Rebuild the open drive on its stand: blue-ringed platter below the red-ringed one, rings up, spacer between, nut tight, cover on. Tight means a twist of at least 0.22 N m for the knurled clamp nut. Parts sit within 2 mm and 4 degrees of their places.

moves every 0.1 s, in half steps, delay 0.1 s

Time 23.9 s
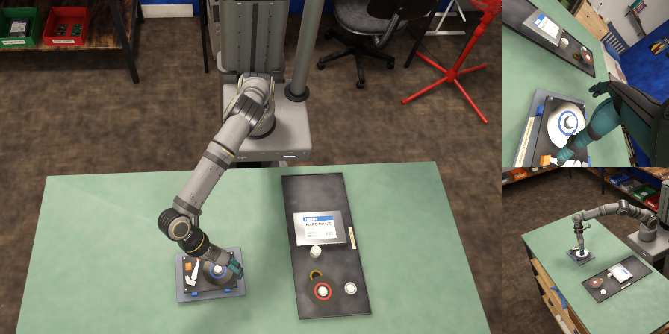C559 R490774338500600500589500455080t513479598i518598599m503598600e502708412

R631492484500530498500t500504502i500488505m500488504
R633494486500532498500t500504502i500487503m500488502
R635494485498532498500t500506503i500491501m500489500
R635496485498530500500t500507503i500490500m500488500e564478531
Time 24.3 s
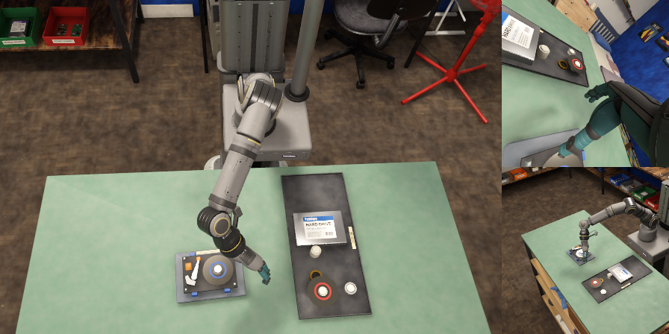C559 R512773335501600500580499440080t513485601i518583605m503584605e513700417

R635496483498528500500t500510503i500488500m500488500e563488525
R635498483500524498500t500511502i500494500m500493500e562496519
R635498483500522498500i500494500m500495500
R633502484498522498500t500510500i500496500m500496500
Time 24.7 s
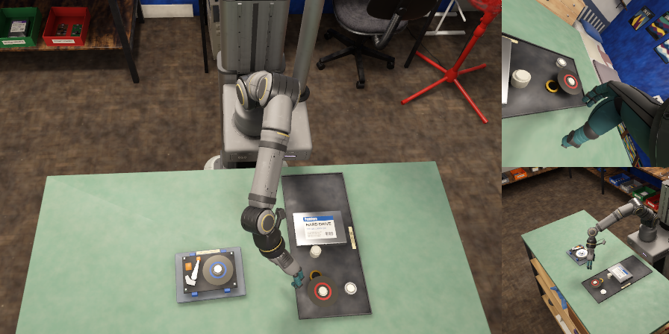C559 R535772332501600499569499428063t513496604i518572605m503572605e523698422

R633504484498524498500t500512500
R633506484498526500500t500506501i500496500
R633506484498528498500t501517500i500489499m500494499
R625512486498526498500t500504500i500500501m501500500
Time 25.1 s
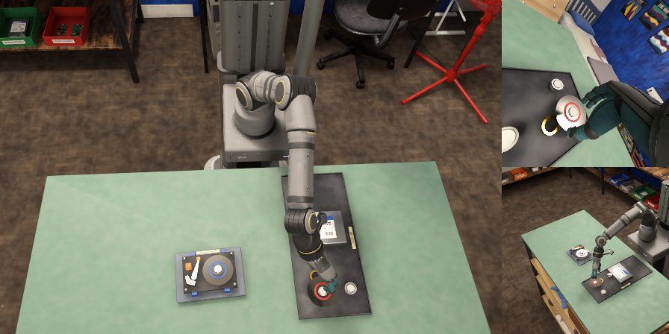C559 R558773329501600499558498419049t513506605i518568605m503568605e533700423

R611516488498526498500t500509499i500496500m500498500
R582524491498522498500t499497500i500506501m500503501
R554530494500518500500i500504500m500502500
R526532495500512500500i500504500
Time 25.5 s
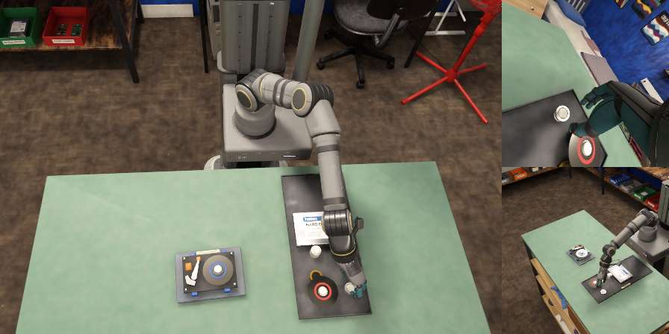C559 R576776328501600498546498411041t513513604i518566606m503567605e545706424

R512526497t500498500
R502516500
R500506500498502498500
Re506502503
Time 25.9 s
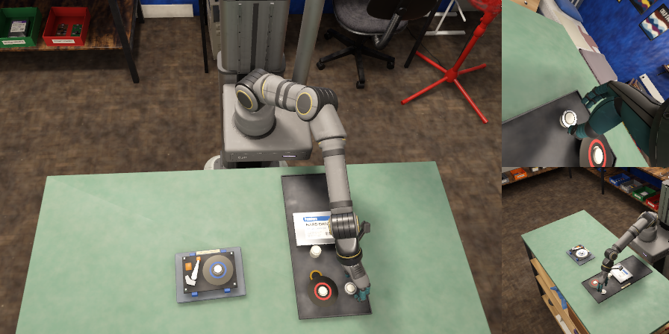C559 R578780327501600498543498410046t512510605i518568606m504569605e548710423

hold
hold
hold
hold
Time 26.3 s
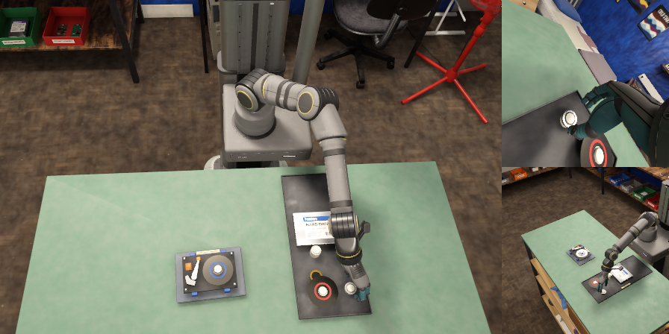C559 R578780327501600497542497409046t512510605i518568606m504569605e549710424

R500512500
R500524500
R502532500
R500532500
R500526500
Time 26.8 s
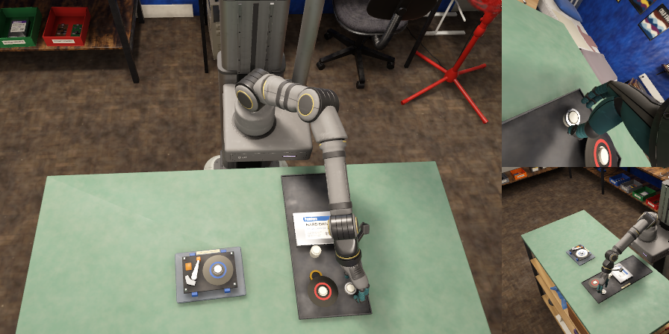C559 R578784327501600497542497409046t512510605i518568606m504569605e549711423

R500524502502500500500
R498518500
R498514500
hold
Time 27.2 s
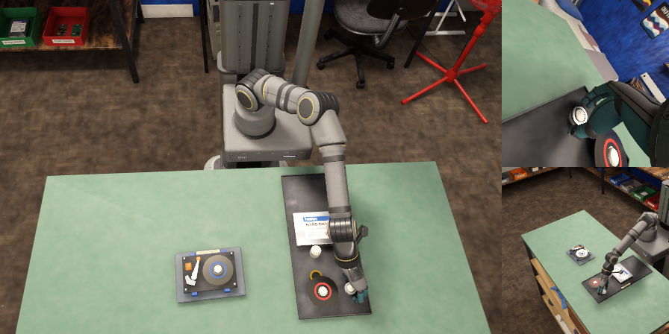C559 R579788327501600498542498409046t512510605i518568606m504569605e549713422

hold
hold
Rt500503500i500497500m500497500
Rt500505500i500495500m500495500
hold
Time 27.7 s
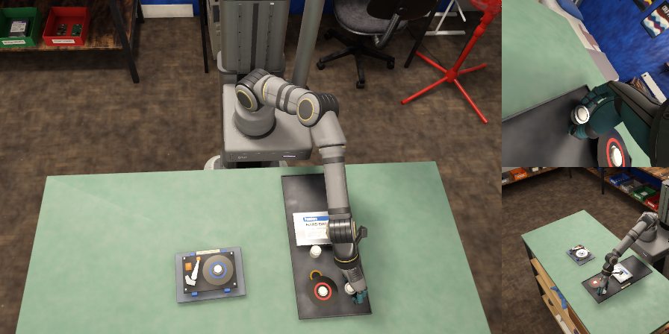C559 R579789327501600498542498409045t512510605i518568606m504568605e549713422

Rt500505500i500495500m500495500
Rt500504500i500494500m500495500
Rt500504500i500494500m500495500
Rt500505500i500494500m500495500
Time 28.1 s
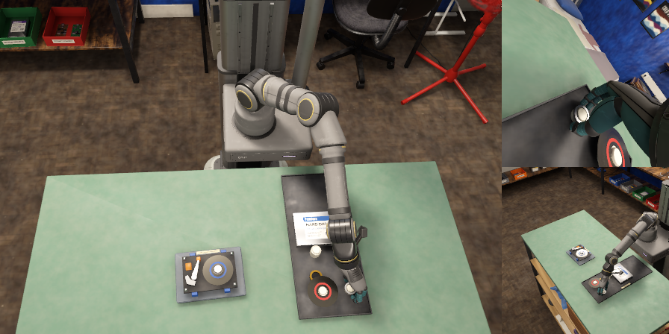C559 R579789327501600498542498409033t513516605i518562606m504562605e549713422

Rt500505500i500494500m500495500
Rt500501500i500498500m499500500
Rt500505499i500496499m500499500
R498500500t501509498i500494498m500498499
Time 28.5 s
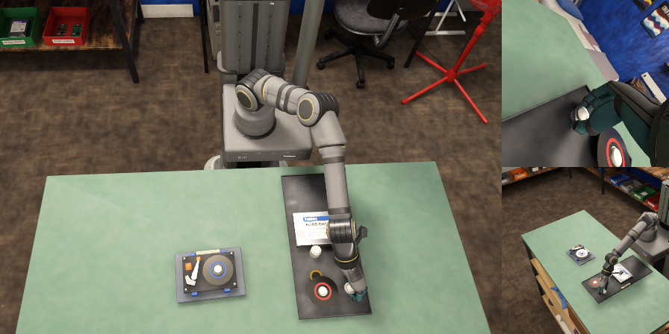C559 R579789327501600498542498409028t513518605i518557606m503559606e549713422

hold
Rt501510498i499493498m500496499
Rt500509498
hold
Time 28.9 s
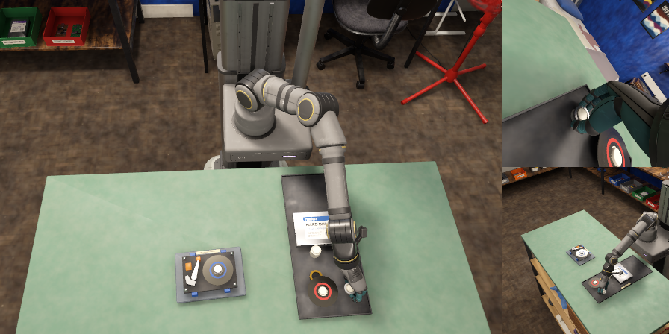C559 R579789327501600498542498409026t513519605i518557605m503559605e549713422

hold
R498496500
R498490500
R498480500
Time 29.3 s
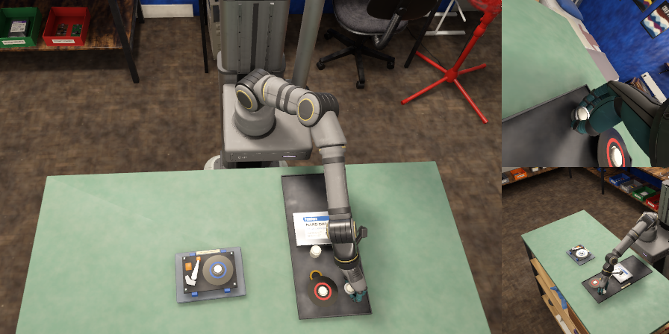C559 R579789327501600498542498409026t513519605i517557605m503559605e549713422

R498470500
R498462498
R498458498
R494454501
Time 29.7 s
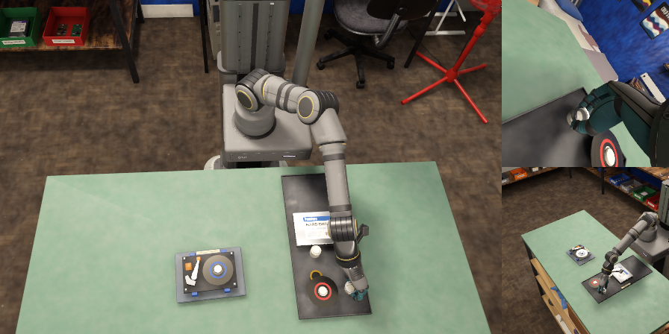C559 R579785327501600498542497409026t513519604i517557605m503558605e549712423

R490454501
R480456502
R466462504
R440470506500502500500
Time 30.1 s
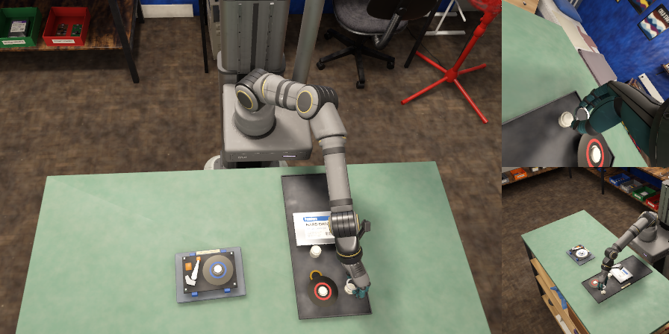C559 R577778327501600498542497409026t513519604i517557605m503558605e548709424

R415478509e467460514
R389484512500504500500
R373488514500506500500
R367490514500506500500
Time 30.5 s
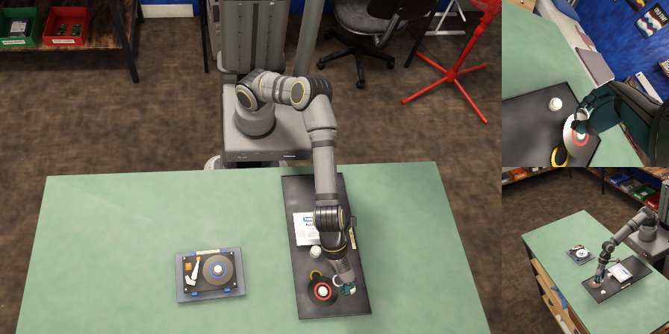C559 R565773329501600497541497409026t513519604i517557605m503558605e542702426

R363492515500506500500
R363494515
R363496515502506500500e450478501
R365498513502506502500
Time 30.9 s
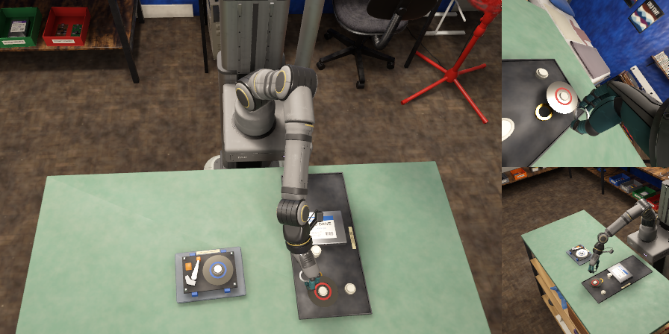C559 R543772331501600497538497408026t513519604i517557605m503558605e532695428

R365502513502506502500
R363504513500506500500
R363506515500506500500
R363506515500506500500
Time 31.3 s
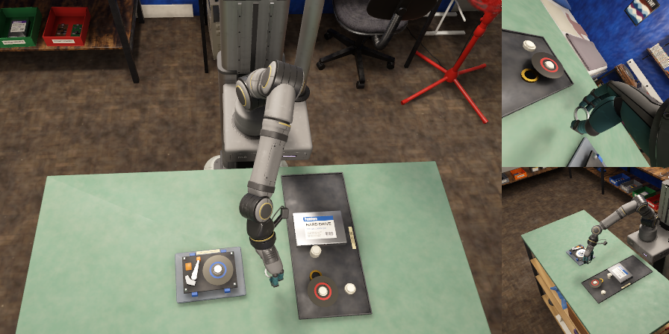C559 R520772333501600498535497406026t513519604i517557605m503558605e524693427

R367506514
R377510513500506500500e462512482
R395512511e470514479
R422520508500504500500
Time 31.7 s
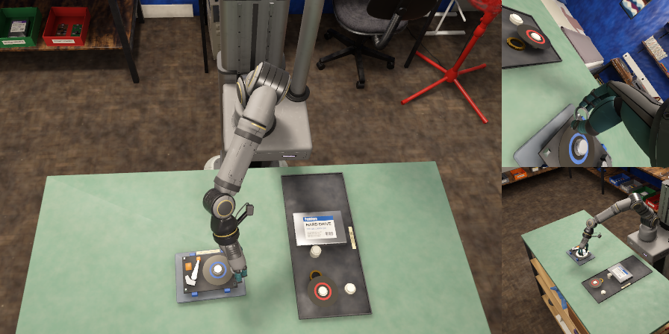C559 R498773336501600497532497405026t513519604i517557605m503558605e516694425

R450524505
R472526503
R486524502500502502500
hold
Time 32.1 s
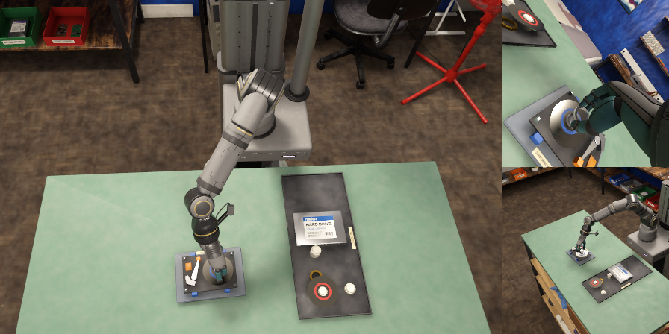C559 R487777337501600497530497405026t513519604i517557605m503558605e512696421

Rt499509499m501496499
R500502500
hold
hold
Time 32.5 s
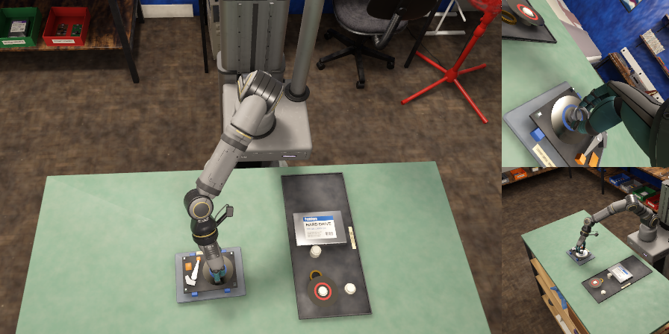C559 R486779337500600497530497405026t512518605i517556605m504558605e512696421

hold
Rt501510498i500495499
R500500500
R504502500500500502500
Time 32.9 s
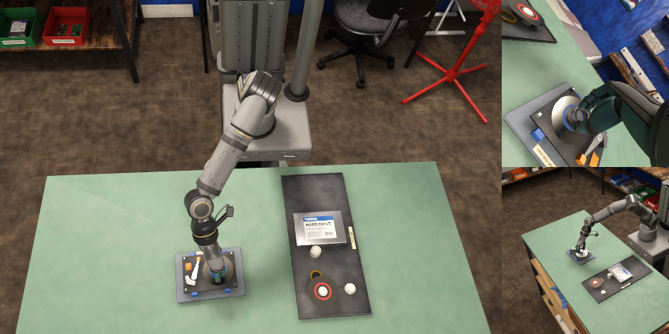C559 R486779337500600497530497405026t511518605i517556605m504558605e512696421

R506504501500500504500
R508506501501500506500
R504506502
R502506502
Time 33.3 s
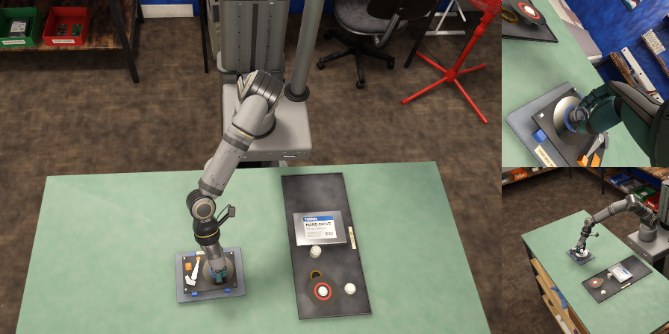C559 R487780337499600498530498405026t511518605i518556605m504558605e513696421

R500508500t502510498i500494499m500496498
R500510500
R500510500t502507499i500496499m500497499
Rt500502499i500499499m500499500
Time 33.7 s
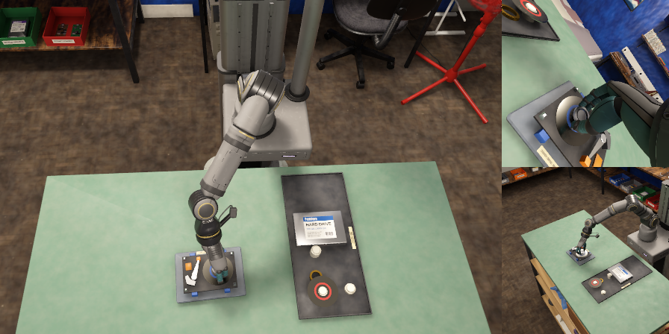C559 R488781337497600498530499405026t512519605i518556606m504558605e513696421

Rt499499500i500501500m500501501
R500502500502500500500t499498500i500501500m500502500
Rt499498500i500502500m500502500
Rt500497500i500503500m500503500
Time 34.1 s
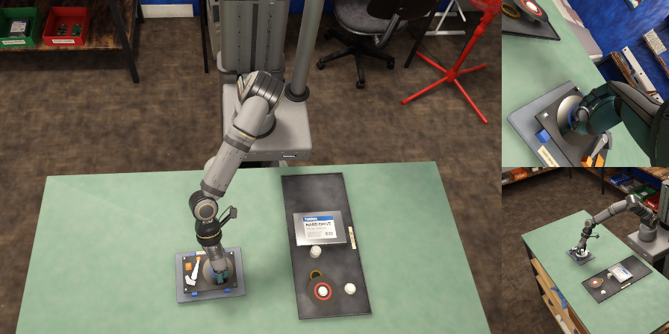C559 R488782337497600498530499405028t512517605i518558606m504559606e513697421

R498502500t500494500i500507500m500505500
Rt501489500i499514500m500510500
Rt501488500i499515500m500508500
Rt501490499i499512499
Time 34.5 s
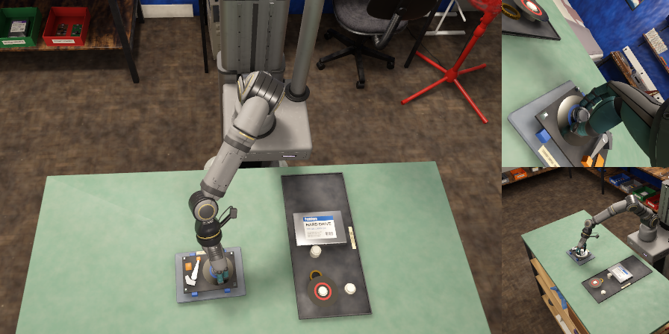C559 R488782337497600499530499405038t512513605i518564606m504565605e513697420

Rt501493499i500507499
Ri500501499
Rt501500500i501500500
Rt500507501i500495501m500499500
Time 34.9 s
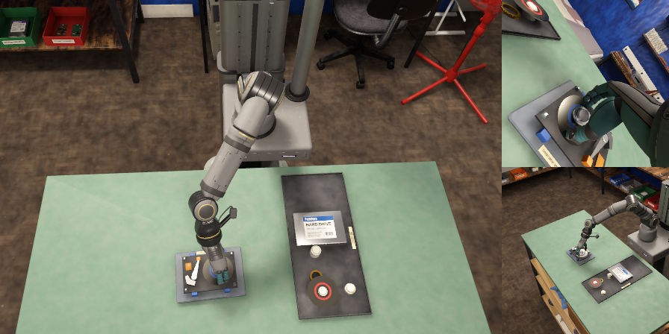C559 R488782337497600499530499405056t513504604i517575605m504569605e513697420

Rt500512501i500493501m500497500
Rt500511500
Ri500495500
Rt500506500i500496500
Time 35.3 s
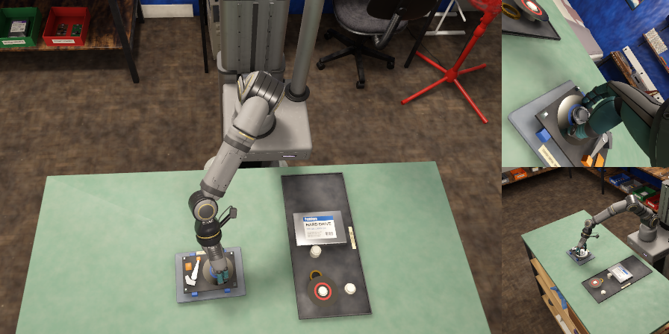C559 R488782337497600498530499405045t513511605i517570606m504568605e513697421

Rt500502500m500501500
Rt500499500i500499500
Rt500498500i500501500m500502500
Rt500497500
Rt500497500
R500496500498500500500t500496500i500502500m500501500
R498486500498500498500
